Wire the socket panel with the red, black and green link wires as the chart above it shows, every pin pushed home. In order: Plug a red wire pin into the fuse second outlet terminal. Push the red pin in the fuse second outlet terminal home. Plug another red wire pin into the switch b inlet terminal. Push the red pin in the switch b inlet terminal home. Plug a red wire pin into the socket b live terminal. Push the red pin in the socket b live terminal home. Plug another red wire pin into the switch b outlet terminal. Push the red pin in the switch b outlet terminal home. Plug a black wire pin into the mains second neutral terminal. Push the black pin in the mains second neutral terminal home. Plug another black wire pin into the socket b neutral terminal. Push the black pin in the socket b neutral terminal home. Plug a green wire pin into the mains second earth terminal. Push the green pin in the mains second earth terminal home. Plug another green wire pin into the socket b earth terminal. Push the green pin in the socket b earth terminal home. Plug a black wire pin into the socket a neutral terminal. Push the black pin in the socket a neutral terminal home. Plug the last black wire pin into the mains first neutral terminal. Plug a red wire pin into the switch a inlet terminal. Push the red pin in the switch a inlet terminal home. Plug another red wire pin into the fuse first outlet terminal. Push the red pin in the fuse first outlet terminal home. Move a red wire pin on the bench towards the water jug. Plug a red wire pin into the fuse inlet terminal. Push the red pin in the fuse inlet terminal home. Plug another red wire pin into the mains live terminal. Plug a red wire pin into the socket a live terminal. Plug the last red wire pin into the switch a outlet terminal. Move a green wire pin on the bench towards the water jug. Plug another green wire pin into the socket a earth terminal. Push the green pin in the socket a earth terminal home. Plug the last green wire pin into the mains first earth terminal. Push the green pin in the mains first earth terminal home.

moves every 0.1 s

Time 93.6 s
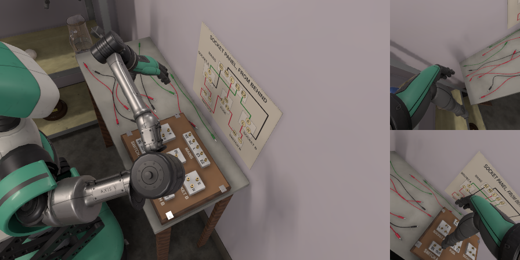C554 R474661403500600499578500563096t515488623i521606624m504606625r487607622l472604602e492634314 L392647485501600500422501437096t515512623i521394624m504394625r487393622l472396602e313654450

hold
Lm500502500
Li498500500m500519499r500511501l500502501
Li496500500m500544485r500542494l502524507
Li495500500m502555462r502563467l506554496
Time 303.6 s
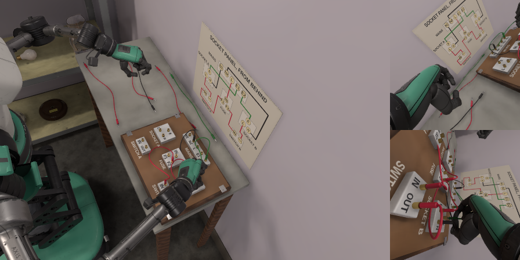C554 R523708349562575522483485598000t515536605i519553607m506545563r490543556l478541551e441665256 L465684437531595502405531492005t517468606i518439607m507457575r490460566l478461560e363678479

hold
hold
R501505499r500500499
R501504500t504508497i502493496m500500502r500499501l500500501
R501502500t503501500i500502499m500499503r500498504l501498505
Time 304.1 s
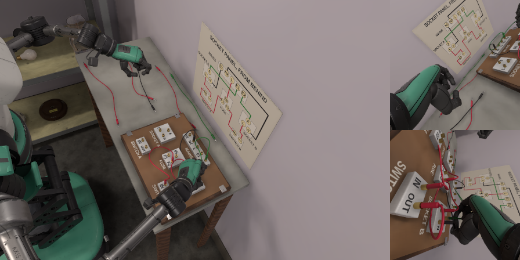C554 R523708349562575522483486598000t515536605i519553608m506545563r490543556l478541551e441665256 L465684438531595502405531492005t517468606i518439607m507457575r490460566l478461560e363678479

R500499500500500501500t503497501i499508500m500499509r500499506
R499496499500499504500t502496501i497509500m500500507r500499505l501498506
R497490500500499508500t502495502i498508501m500500506
R495485501500498513500t501496501i499502501m500499504r500500502l500500503
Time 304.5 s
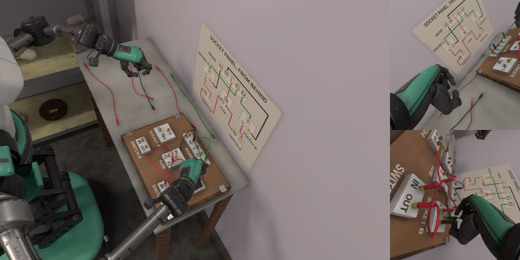C554 R522707349557579522483485597005t517533607i518562608m506544571r490541563l479539558e442665257 L466684437530595502405530492005t517468606i518439607m507457575r490460566l478461560e363678479

R493483502499497517500m500499503r500500502
R494487507499496519500r500500502
R496491513499497519500r500500502
R498495517500497519500t500500499
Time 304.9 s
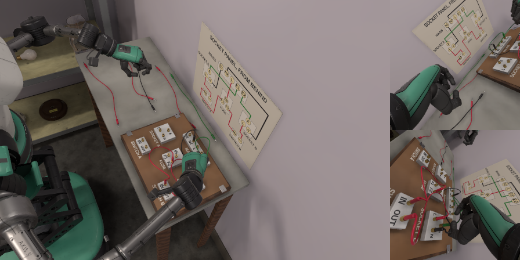C554 R519702351537590523483483597007t518530607i518562608m506543574r490541565l479539559e448662262 L466684437531595502405531492005t517468606i518439607m507457575r490460566l478461560e363678479

R499497518500497519500t500501499r500499501
R504500514499497519500
R508502509499497517500t500502500e520492528
R508505504500498512500
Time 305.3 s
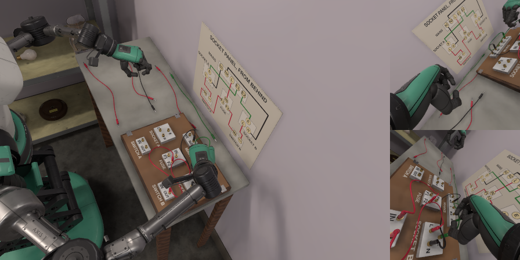C554 R519701357510597522484479597006t518531606i518562608m506543574r490540566l479539559e457659274 L466684437531595502405531492005t517468606i518439607m507457575r490460566l478461560e363678479

R505507501500499506500
R502510499
R500511498
R500513498
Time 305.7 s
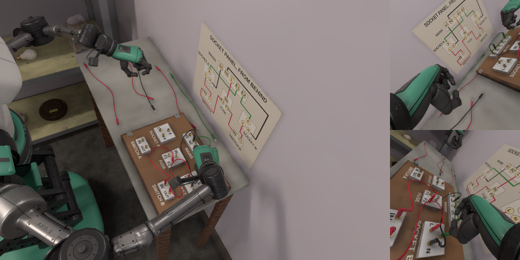C554 R520704358502598522484478596004t517534606i518562608m506543574r490540566l479539559e459659277 L466684437531595502405531492005t517468606i518439607m507457575r490460566l478461560e362678479

R500515499t500498501
R500515499
R500517499t501497502
R501517499t502496502
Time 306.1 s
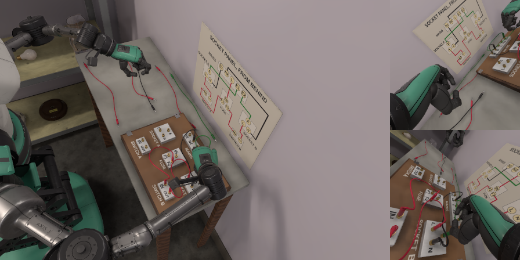C554 R520706358503598522484479597003t516535605i518562608m506543574r490540566l479539559e459659277 L465684437531595502405531492005t517468606i518439607m507457575r490460566l478461560e362678479

hold
Rt502495503
Rt503494504
Rt503491504i500502499 L503501499
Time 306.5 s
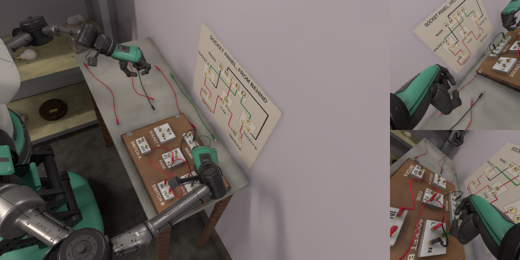C554 R520706358503598521484480597003t516534605i518562608m506543574r490540566l479539559e459659277 L465684438531595502405531492005t517468606i518439607m507457575r490460566l478461560e362678479

R501516499t503485503i499508499 L504505499500498501500
R501515498t502479503i498513500 L505511498499496502500
R501514497t500471505i498516504 L507519497498493505500
R501512495t500470505i498513506 L509527496497490506500
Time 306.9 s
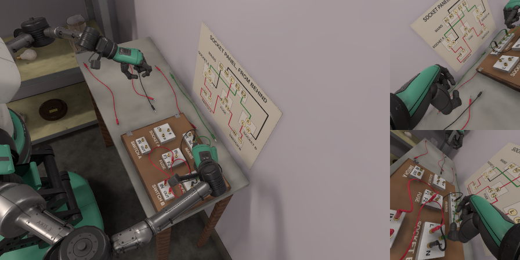C554 R520705359503598520484481597022t516522608i516575609m506543574r490540566l479539559e459659278 L466688438528596502405528486005t517468606i518439607m507457575r490460566l478461560e364679479

R501509494t501474503 L511535494496487508500
R502506492t502478501 L512539494495485509500
R502503492t501481500 L511539493495485509500
R501500492t502483499 L510539494495485509500
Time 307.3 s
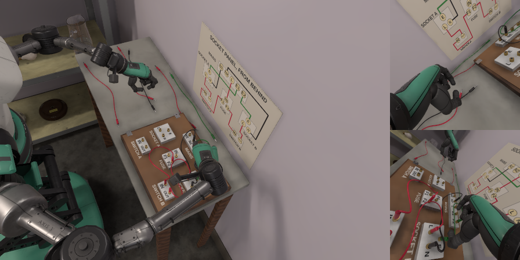C554 R520705359502598520483481597038t514510612i515583614m506543574r490540566l479539559e459659278 L469702436517598499407516468005t517468606i518439607m507457575r490460566l478461560e372685474

R500498493t504485499 L509536495496486508500e516510489
R499495495t507489499 L507533496497489507500
R499493498t507494499e497496497 L505525497498492504500
R499490499t506500500 L503518498498495503500
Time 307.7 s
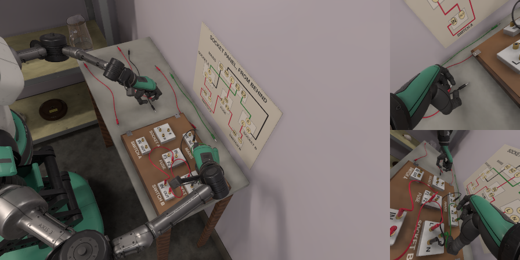C554 R520703357502598522484479596051t514497612i515583614m506543574r490540566l479539559e459659276 L473718434507600495413503450005t517468606i518438607m507457575r490460566l478461560e378689470

R500489499502501500500t505503500 L501512499
R503486499503501501500t503506500 L499507500
R508480499507501502500t501506500
R514475500511502502500t499505500 L500500500
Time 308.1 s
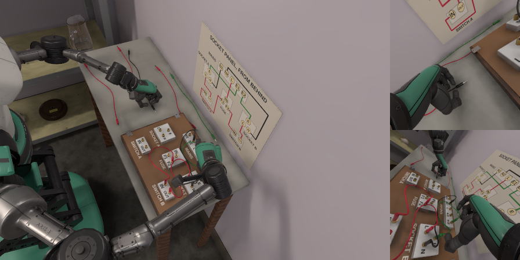C554 R522696357501596527485473595045t518502612i515583614m506543574r490540566l479539559e459658277 L473721434506600494414502449005t517468606i518438607m507457575r490460566l478461560e378690469

R522474499514502503500t497507500e507508512
R529475498517503503500t497507501e513513519
R532482498517503504500e514515526
R531487499514502503500t499503500e515514533
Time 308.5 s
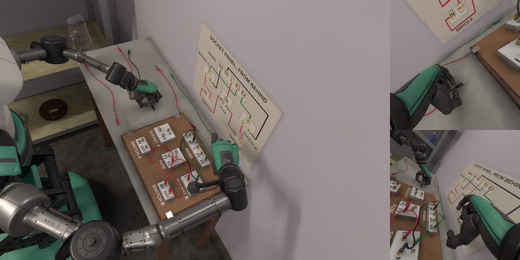C554 R531687358498589545490455589038t515509612i515583614m506543574r490540566l479539559e463662284 L473721434506600494414502449005t517468606i518438607m507457575r490460566l478461560e378690469

R524492499510502502500
R516497499507502502500
R508498499504501501500
hold
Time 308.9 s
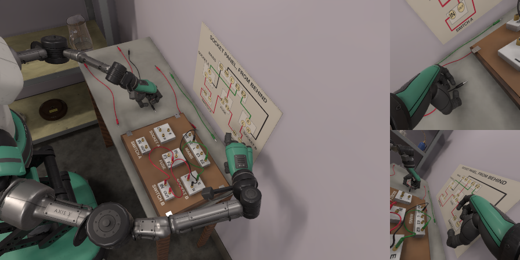C554 R540684358495582557494443582036t515511612i515583614m506543574r490540566l479539559e467665295 L473721434506600494414502449005t517468606i518438607m507457575r490460566l478461560e378690469

hold
L501503501
L503506501
L505508501
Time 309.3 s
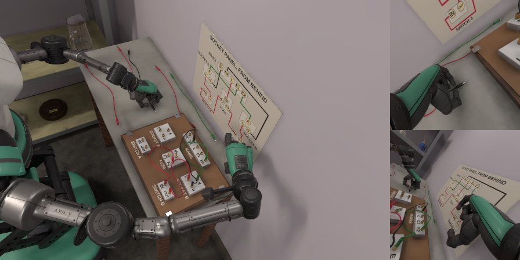C554 R540684358496582557494442582036t515511612i515583614m506543574r490540566l479539559e467665295 L474722434506600494414502449005t517468606i518438607m507457575r490460566l478461560e378691469

L505508501
L504508502
L503507502500499500500
L501505501
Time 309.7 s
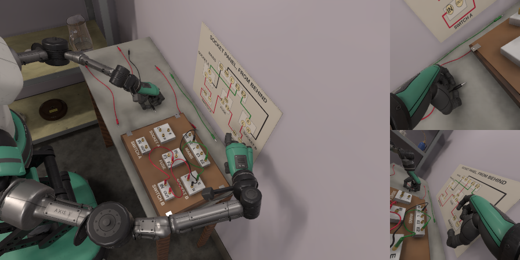C554 R540684358496582557494442582036t515511612i515583614m506543574r490540566l479539559e467665295 L475725435505600494414501449005t517468606i518438607m507457575r490460566l478461560e378692468

L500503500
L500502500
hold
hold
Lt500495501i500504501
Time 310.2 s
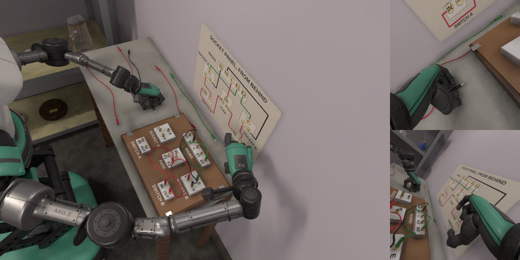C554 R540684358496582557494442582036t515511612i515583614m506543574r490540566l479539559e467665295 L476726435506600494415502448005t517468606i518439607m507457575r490460566l478461560e379692468

hold
Li500505500
Lt500498500i500505500
Li500505500
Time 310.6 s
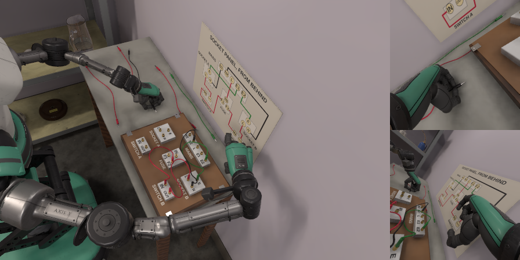C554 R540684358496582557494442582036t515511612i515583614m506543574r490540566l479539559e467665295 L476726435506600494415502448000t517463606i518443608m507457575r490460566l478461560e379692468

Lt500502499i500501499m500500499l501500499
Lt501499498i501502498m500500498r500500498l501499498
L499502500t501496497i501504497m500500497r500500497l501500497
Lm500500497r500500497l501500497
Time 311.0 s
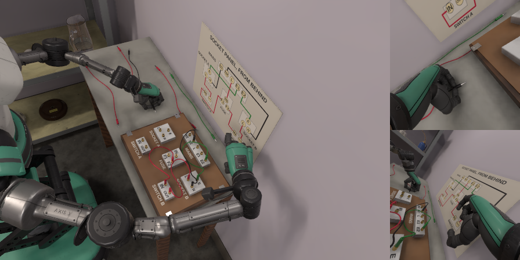C554 R540684358496582557494443582036t515511612i515583614m506543574r490540566l479539559e467665295 L476726435506600494415502448000t518464605i519445606m507457572r490460564l479461558e379692468

Lt500495498i500505498m500500497r500500497l501500497
Lm500500497r500500497
Li501504499m500500497r500500497l500500498
Lt501495498m500500497r500500497l500500498
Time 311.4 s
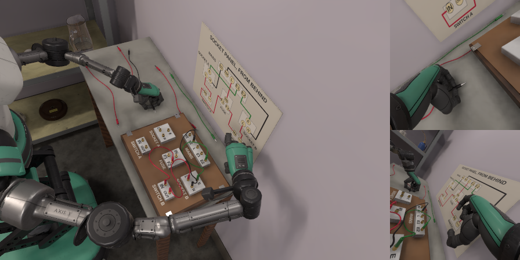C554 R540684358496582557494442582036t515511612i515583614m506543574r490540566l479539559e467665295 L476726435506600494415502448000t517463605i519446607m507456569r490460560l479461555e379692468

Lm500500497l500500498
Li501505498m500500497r500499497l500499498
hold
Lm500500497l500499499
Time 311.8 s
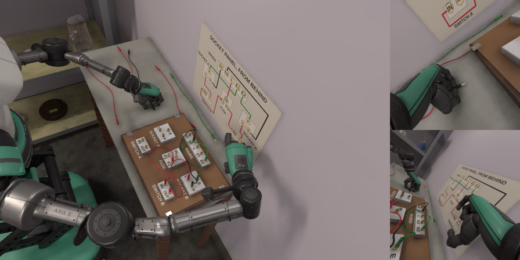C554 R540684358496582557494443582036t515511612i515583614m506543574r490540566l479539559e467665295 L476726435506600494415502448000t518463605i520446607m507456565r490459557l479460552e378692468

Rt501506494i501494494 L500499500
Rt502511494i502489494 L500496500m500499498r500499499l500499499
Rt502511495i502489495 L501491499501501501500
Rt501510499i501491499 L501484496503502501500
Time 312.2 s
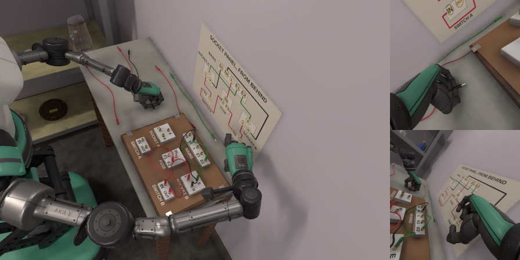C554 R540684358496582557494443582020t517522606i517571608m506543574r490540566l479539559e467665295 L476724435504600495414501449000t518463605i520446607m507456563r490458556l478459551e379692468

Rt501509500i501489500 L503478492506504501500t501494498i500505498r499499499
Ri501495500 L504474487509507501500
Rt501504500i501495500 L506472484513509502500e520480492
Rt500501500i500499500 L507471481515511502500e523477489
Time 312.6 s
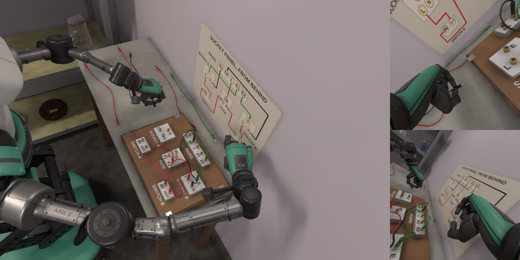C554 R540684358496582557494443582008t518530607i518564608m506543574r490540566l479539559e467665295 L478713430502600509409506458000t518463606i519446608m507455563r490458556l478459551e385686465

Rt500497499i501495499m500500499r500500499l500500499 L507470479516511502500e523477486
Rt500498500i500498500m500501500r500501500l501500500 L507471479516511502500e522478484
Rt500502500i500499500l500500501 L507471479517512502500
Rt500505498i500497498m500500499r500500499l500500499 L507472479517512503500
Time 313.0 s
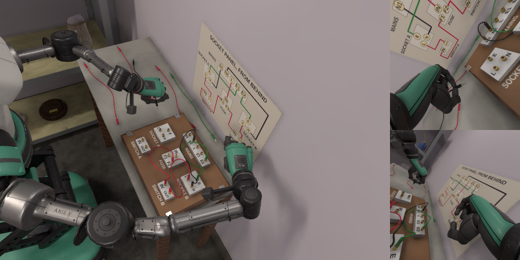C554 R540684358496582557494443582008t517530607i518561608m506544574r490541566l479539560e467664295 L481701422502595532403510477000t518463606i519446608m507455563r490458556l478459551e395676459

Rt500502500i500501500m500499500r499500500l500500501 L508474478516511502500
Rt500501500i500499500l501500500 L508478476516511502500
Rt500500501i500502501m500500501r500500501l500500501 L509485473516511502500
Rt500501500 L510491469516512502500
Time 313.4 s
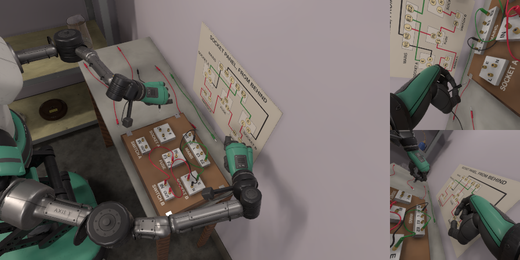C554 R540684358496582557494443582005t517532606i518561608m506543574r490540566l479539560e467664295 L485693412505585553401509494000t518463606i519446608m507455563r490458556l478459551e403668451

L511497468516512502500i501506496r500499500
L511502468517511502500e514488472
L509508472516511502500
L507514477513510502500
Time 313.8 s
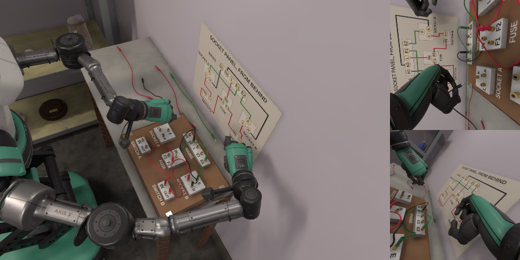C554 R540684358496582557494443582005t517532606i518562608m506543574r490540566l478539560e467665295 L490694401511571570401504512000t518463606i519446608m507455563r490457556l478459551e409664439

L505518484510508501500
L502520491507505501500
L501517496
L500512499501501500500
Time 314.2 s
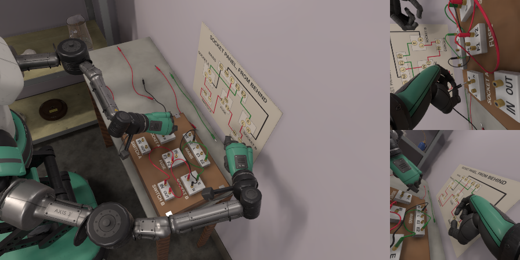C554 R540684358496582557494443582005t517532606i518562608m506543574r490540566l478539560e467665295 L492701397514565575402501518000t518463606i519446608m507455563r490457556l478459551e411666434

L500506500
hold
hold
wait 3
L498501500
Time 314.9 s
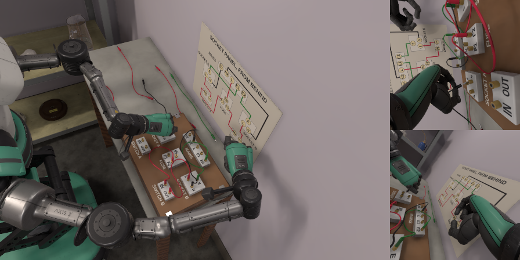C554 R540684358496582557494443582005t517532606i518562608m506543574r490540566l478539560e467665295 L492702397515565575402501519000t518463606i519446608m507455563r490457556l478459551e411667435

L498503500
L498504499
L498505499
L498505498
